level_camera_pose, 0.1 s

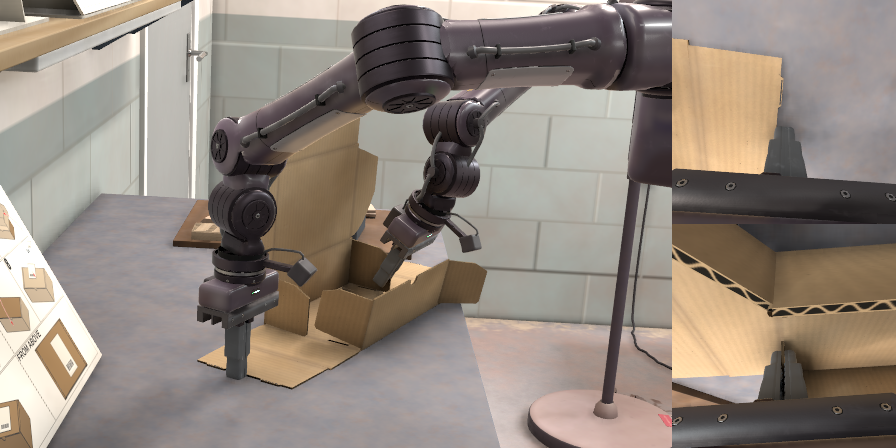R 103 525 1645, -42 87 24, -49 0 -87, 2. L -97 540 1282, 0 100 0, -50 -1 -86, 0. Base. Camera 1412, 1 26 97, 100 -5 0
R526631661458587524451500413002 L476635571500600500450499414000 B500500500

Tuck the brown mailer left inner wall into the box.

R526635661459589522452500412000 L476634572502600504450505414000
